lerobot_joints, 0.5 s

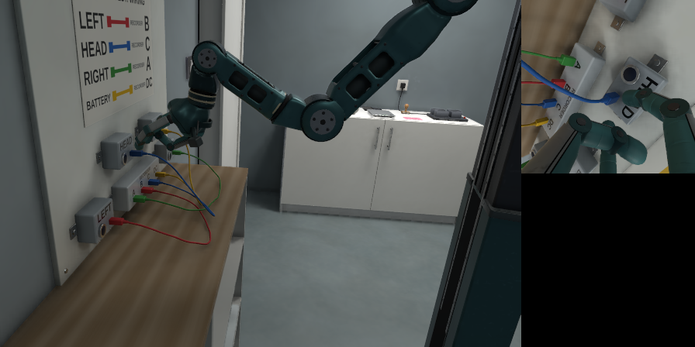R joints -16 33 90 -1 -112 2, 648 156 194, 75 18 -63, 62 14 78, 40, tips 0 29 106, 24 14 153, -24 14 152. Torso joints 816. Base. Camera 182 901 455, 25 -91 -35, -96 -28 6
{"j1.pos": -16.0, "j2.pos": 32.9, "j3.pos": 89.9, "j4.pos": -0.5, "j5.pos": -111.9, "j6.pos": 2.5, "grip.pos": 27, "thumb_x.pos": 0.0, "thumb_y.pos": 29.1, "thumb_z.pos": 106.0, "index_x.pos": 24.1, "index_y.pos": 13.9, "index_z.pos": 152.5, "middle_x.pos": -24.0, "middle_y.pos": 13.9, "middle_z.pos": 152.1, "t1.pos": 816.0, "forward.pos": 0.0, "left.pos": 0.0, "turn_left.pos": 0.0}

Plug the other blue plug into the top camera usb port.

{"j1.pos": -16.7, "j2.pos": 11.8, "j3.pos": 121.0, "j4.pos": -0.6, "j5.pos": -106.3, "j6.pos": 3.5, "grip.pos": 27, "thumb_x.pos": 0.0, "thumb_y.pos": 29.0, "thumb_z.pos": 105.4, "index_x.pos": 24.0, "index_y.pos": 13.8, "index_z.pos": 152.6, "middle_x.pos": -23.9, "middle_y.pos": 13.8, "middle_z.pos": 152.1, "t1.pos": 816.0, "forward.pos": 0.0, "left.pos": 0.0, "turn_left.pos": 0.0}
